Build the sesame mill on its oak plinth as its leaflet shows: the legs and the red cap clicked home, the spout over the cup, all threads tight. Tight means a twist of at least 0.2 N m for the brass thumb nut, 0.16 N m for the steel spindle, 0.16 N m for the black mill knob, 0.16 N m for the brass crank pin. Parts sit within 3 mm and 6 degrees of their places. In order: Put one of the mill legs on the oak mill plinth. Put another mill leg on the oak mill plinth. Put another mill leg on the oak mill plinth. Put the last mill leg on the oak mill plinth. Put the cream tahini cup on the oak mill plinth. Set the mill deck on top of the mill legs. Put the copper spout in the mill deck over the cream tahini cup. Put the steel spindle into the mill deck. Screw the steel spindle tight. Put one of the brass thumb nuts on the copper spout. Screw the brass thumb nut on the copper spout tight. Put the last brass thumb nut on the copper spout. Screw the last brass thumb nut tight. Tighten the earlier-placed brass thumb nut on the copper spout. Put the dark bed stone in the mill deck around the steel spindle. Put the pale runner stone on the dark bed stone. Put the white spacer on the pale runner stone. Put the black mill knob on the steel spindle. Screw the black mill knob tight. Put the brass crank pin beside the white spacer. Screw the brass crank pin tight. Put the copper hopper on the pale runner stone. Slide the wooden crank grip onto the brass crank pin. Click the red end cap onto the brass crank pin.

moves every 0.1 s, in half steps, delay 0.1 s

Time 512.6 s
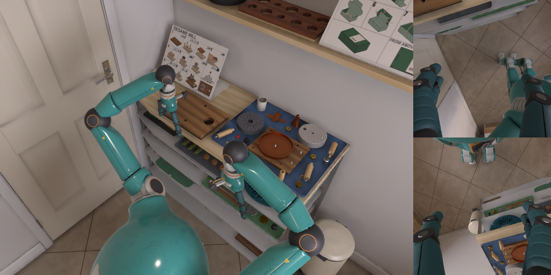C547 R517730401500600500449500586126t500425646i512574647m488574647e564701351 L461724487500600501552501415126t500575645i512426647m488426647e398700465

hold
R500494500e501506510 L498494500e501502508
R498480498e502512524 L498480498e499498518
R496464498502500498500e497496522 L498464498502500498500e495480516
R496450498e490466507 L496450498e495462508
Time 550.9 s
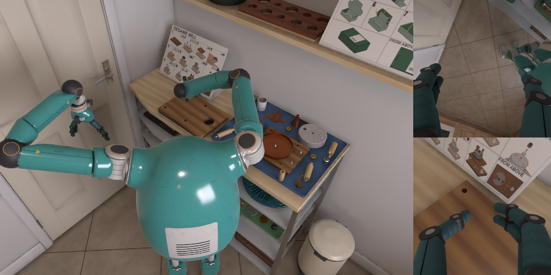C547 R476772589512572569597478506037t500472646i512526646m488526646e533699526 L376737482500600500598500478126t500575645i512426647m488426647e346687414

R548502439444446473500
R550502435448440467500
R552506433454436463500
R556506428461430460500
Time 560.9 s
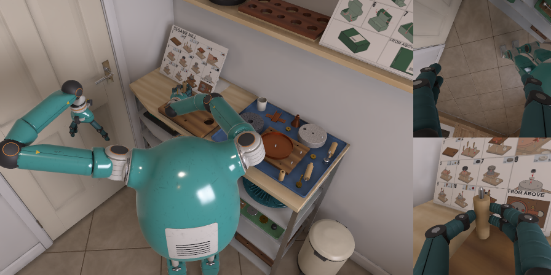C547 R465776612521513597598499479018t500483645i512518646m488517646e505727521 L376737482500600500598500478126t500575645i512426647m488426647e346687414

Rt500527486i500478491m500479491
R502516504
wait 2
Rt500518492i500486495m500486495
R502514504t500504498i500496499m500497499e496498498
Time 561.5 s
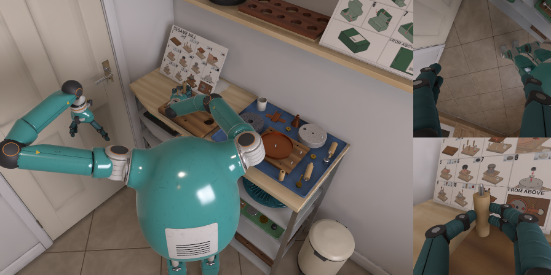C547 R465777611521513597598499479017t500483644i512518646m488516646e505728521 L376737482500600500598500478126t500575645i512426647m488426647e346687414

R502512504t500499500i500501500m500501500e494492498
R502504504t500498500i500502500m500502500e494490498
R502484504t500497500i500504500m500504500
R502468504t500495500i500505500m500506500
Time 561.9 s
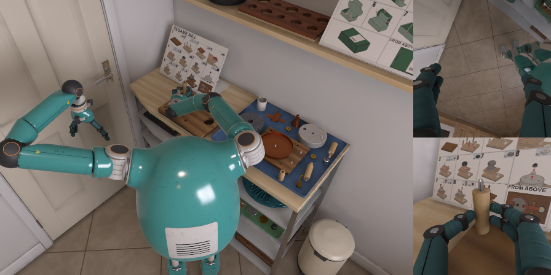C547 R465778611520515597598499480022t500480645i512520646m488519646e504727521 L376737483500600500598500478126t500575645i512426647m488426647e346687414

R500448502t500493500i500506500m500507500
R500432500t500493501m500506501
R500420500498500500500t500496501
R504422496496502500500
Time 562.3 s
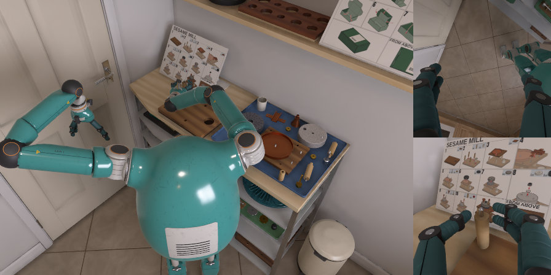C547 R465765612521514597598499479035t500473645i512525646m488525646e506718522 L376737482500600500598500478126t500575645i512426647m488426647e346687414

R511436485486504499500
R518458473474508498500
R530482460464514498500
R537502450454518499500
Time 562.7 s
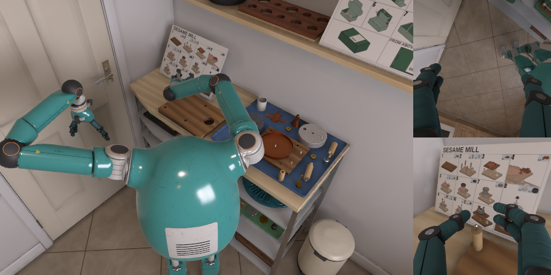C547 R468754607525527593597495475037t500472646i512526646m488526647e512704523 L376737482500600500598500478126t500575645i512426647m488426647e346687414

R539510447450522501500
R539512447452526503500
R539512445452528505500
R541512445452530507500
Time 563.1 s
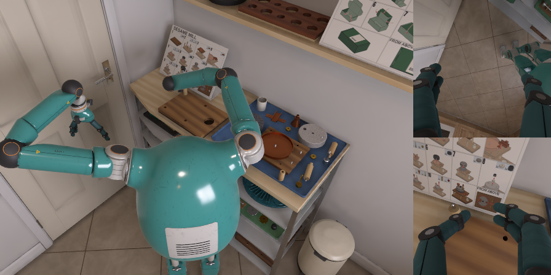C547 R477756595538556573592486463037t500472646i512526646m488526647e517696523 L376737482500600500598500478126t500575645i512426647m488426647e346687414

R541514445454532509500
R543516445457534511500
R543514445459536515500
R544514443459538519500
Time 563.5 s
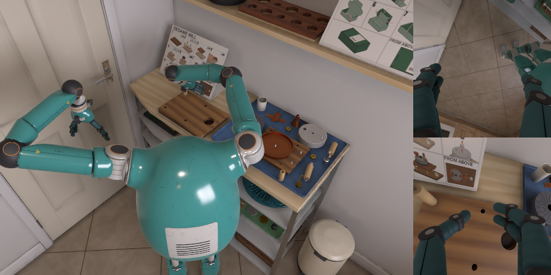C547 R486759583546579541583478448037t500472646i512526646m488526647e522696524 L376737482500600500598500478126t500575645i512426647m488426647e346687414

R546516441461540521500
R550516441465542522500
R552516437467546524500
R556516432470550528500e590508500
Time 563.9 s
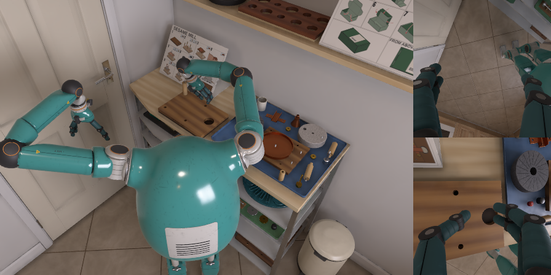C547 R496763569539592504568475432037t500472646i512526646m488526647e533698525 L376737482500600500598500478126t500575645i512426647m488426647e346687414

R560520428474554530500e610508491
R563522424478560529500
R567522418482566531500
R569522413488570529500
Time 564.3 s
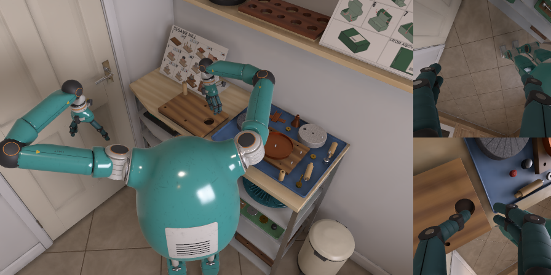C547 R508767552513596476542473413037t500472646i512526646m488526647e556700523 L376737482500600500598500478126t500575645i512426647m488426647e346687414

R572524405493574522500
R574526401497580514500
R574526399499584508500
R572528399498584504500
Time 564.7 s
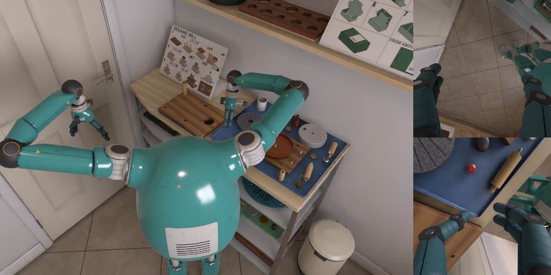C547 R522772532484595474493473404037t500472646i512526646m488526647e588701507 L376737482500600500598500478126t500575645i512426647m488426647e346687414

R566528406498576502500
R557530420498566500500
R537526448500546500500
R518522473500524500500
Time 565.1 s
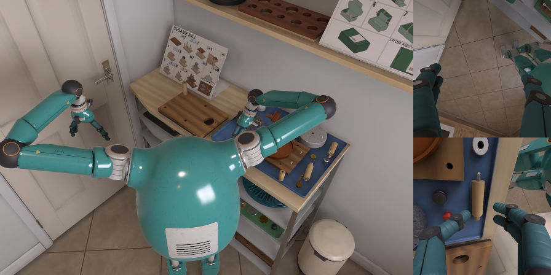C547 R535778513472595486446472421037t500472646i512526646m488526647e607699481 L376737482500600500598500478126t500575645i512426647m488426647e346687414

R507512492
R502504498498502500500
R500500500
hold
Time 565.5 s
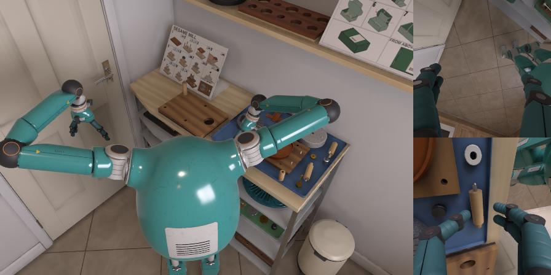C547 R537780511471595487440472425037t500472646i512526646m488526647e609698476 L376737482500600500598500478126t500575645i512426647m488426647e346687414

hold
hold
hold
R498500500
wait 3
R500510500
R500520500
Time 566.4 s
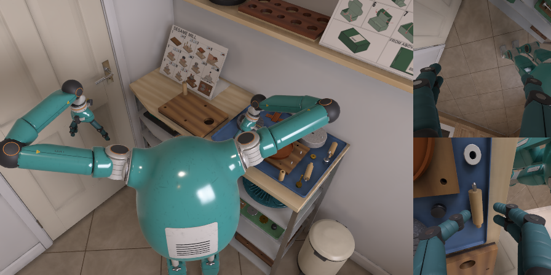C547 R536780511471595487440472425037t500472646i512526646m488526647e609698476 L376737482500600500598500478126t500575645i512426647m488426647e346687414

R500534500
R500542502
R500538500
R500524500
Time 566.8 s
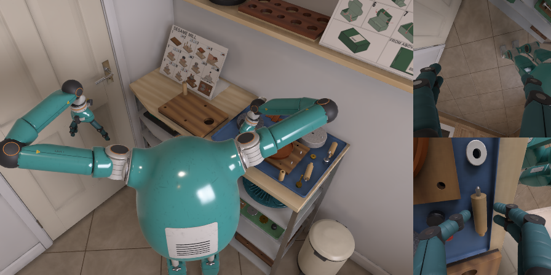C547 R536788512471595487441471425037t500472646i512526646m488526647e609701479 L376737482500600500598500478126t500575645i512426647m488426647e346687414

R502512500
hold
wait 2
Rt500504501i500496501m500495500
hold
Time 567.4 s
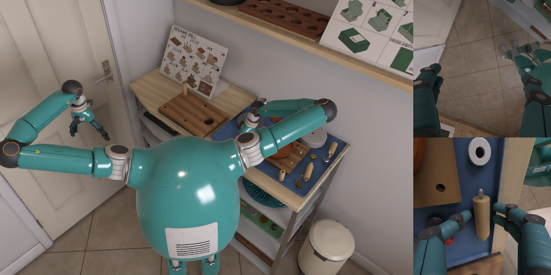C547 R536789512471595488440472425035t500474645i512526646m488526647e608702480 L376737482500600500598500478126t500575645i512426647m488426647e346687414

Rm500495500
Rt500505500i500494500m500495500
Rt500505500i500494500m500495500
Rt500505500i500494500m500495500
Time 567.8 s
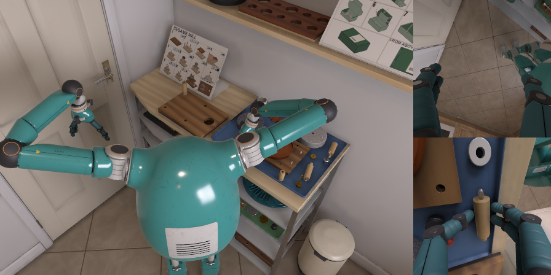C547 R536790512471595488440472425026t500479645i512522647m488521647e608702480 L376737482500600500598500478126t500575645i512426647m488426647e346687414

Rt500499500i500499500m500494500
Rt500510496i500491496m500492497
Rt500521490i500483492m500484493
Rt500530485i500477490m500478490
R500494500t500529485m500479491
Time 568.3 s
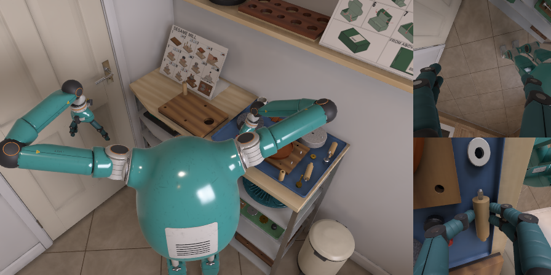C547 R536790511471595487441472425019t500481645i512518646m488517647e608702480 L376737482500600500598500478126t500575645i512426647m488426647e346687414

R500480500
R493464510502492500500
R484450527502476500500m500479491
R469450552500454500500
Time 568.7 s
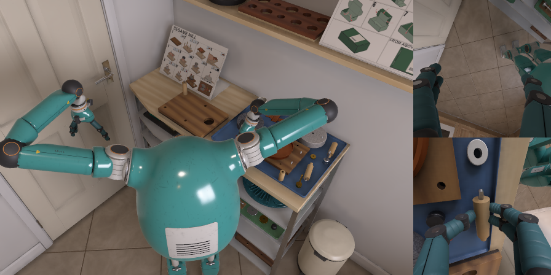C547 R536786512471595487442472423018t500482645i512518646m488517646e608701479 L376737482500600500598500478126t500575645i512426647m488426647e346687414

R455458577498434500500e442504600
R446468592498422496500
R442472594499420490500
R441474588501426480500
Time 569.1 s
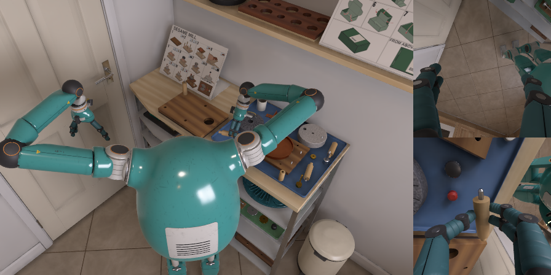C547 R528777527480595476480472406018t500482645i512518646m488517646e597702498 L376737482500600500598500478126t500575645i512426647m488426647e346687414

R447476582502434472500
R451480573508440465500
R456482567514448461500
R460484561517454459500e380480540
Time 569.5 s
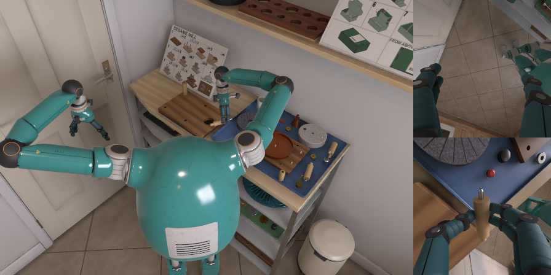C547 R517771544512596474524472407018t500482645i512518646m488517646e571702518 L376737482500600500598500478126t500575645i512426647m488426647e346687414

R462486557521458459500
R463486552526460460500
R467490550530464462500
R469488548532466464500
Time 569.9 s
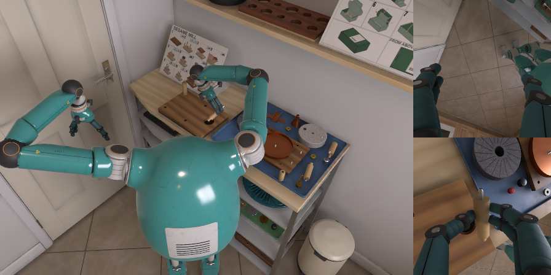C547 R509768557545589496545474414018t500482645i512518646m488517646e548699525 L376737482500600500598500478126t500575645i512426647m488426647e346687414

R469488546534468466500
R469490544536470468500e423476491
R471490544538474470500e425478489
R473490544540476471500e433492490
